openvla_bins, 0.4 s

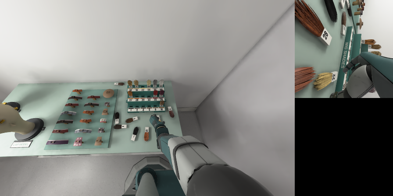R 82 149 694, 45 -4 89, -76 -55 35, 40, tips 15 9 125, 15 85 125, 7 44 74. Base. Head 89 57. Camera 706, 0 -54 -84

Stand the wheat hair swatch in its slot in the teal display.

127 128 128 128 128 128 118 128 126 128 128 130 128 128 128 128 128 128 128 128 128
